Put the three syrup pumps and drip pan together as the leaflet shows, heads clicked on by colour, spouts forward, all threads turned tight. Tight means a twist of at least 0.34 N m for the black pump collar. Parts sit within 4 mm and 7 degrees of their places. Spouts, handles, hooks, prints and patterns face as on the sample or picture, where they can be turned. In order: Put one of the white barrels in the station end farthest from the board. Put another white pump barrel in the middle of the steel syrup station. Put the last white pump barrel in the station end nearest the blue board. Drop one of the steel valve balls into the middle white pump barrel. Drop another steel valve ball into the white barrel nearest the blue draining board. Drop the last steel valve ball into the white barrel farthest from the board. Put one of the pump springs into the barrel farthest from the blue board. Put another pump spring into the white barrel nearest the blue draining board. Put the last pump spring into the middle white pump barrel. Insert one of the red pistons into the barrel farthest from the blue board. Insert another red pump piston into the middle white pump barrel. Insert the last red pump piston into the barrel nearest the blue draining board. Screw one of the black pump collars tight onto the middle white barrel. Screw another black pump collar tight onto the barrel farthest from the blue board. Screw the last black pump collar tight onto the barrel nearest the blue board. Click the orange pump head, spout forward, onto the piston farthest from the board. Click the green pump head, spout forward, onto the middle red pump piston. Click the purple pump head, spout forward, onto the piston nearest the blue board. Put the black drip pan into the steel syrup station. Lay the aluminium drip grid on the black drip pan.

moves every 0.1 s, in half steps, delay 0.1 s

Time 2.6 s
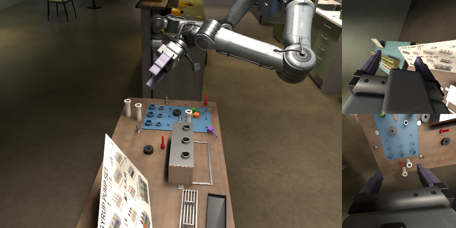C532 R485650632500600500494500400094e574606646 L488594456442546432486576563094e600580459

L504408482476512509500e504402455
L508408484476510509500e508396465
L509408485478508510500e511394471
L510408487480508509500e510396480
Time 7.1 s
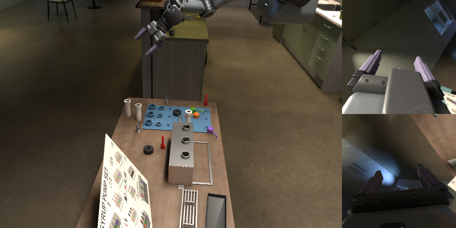C532 R468618595430571501557557440094e551582666 L511494449432478430446580528094e623484463

R563510428494466487500e464422506
R584514420492464479500e465420495
R603522424492466471500e469420493
R614532448495470466500e476422490
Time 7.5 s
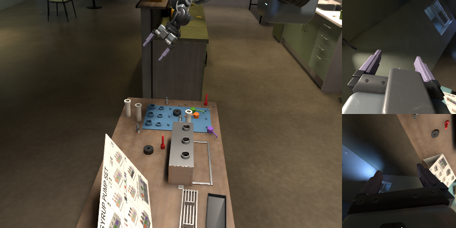C532 R484620580441578481576547456094e543565667 L511494449432478430446580528094e623484463

R617538478501476463500e481424493
R611542507507484462500e485426493
R603542530513490463500e489430491
R594538550517494464500e494440491
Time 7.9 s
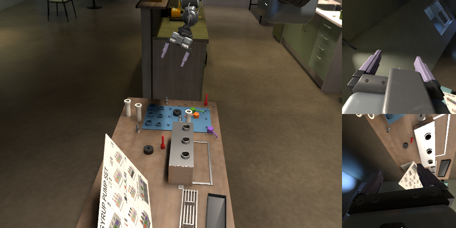C532 R508629578467591476592525470094e539548665 L511494449432478430446580528094e623484463

R582532562518498467500e497446493
R568524565519502469500e499448494 Le501502498
R557516563518504474500e500454493
R546510554517506480500e500464496
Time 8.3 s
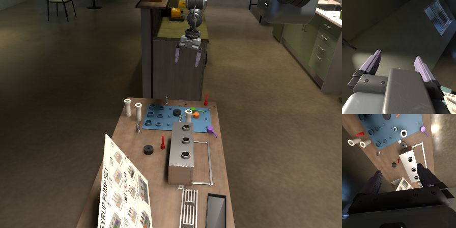C532 R527636594492599492596506472094e538533664 L511493449432478430446580528094e623484463

R534508544514504485500e501474491
R523504531509504489500e501482498
R511500516506502494500e500490500
R505500508e500498500
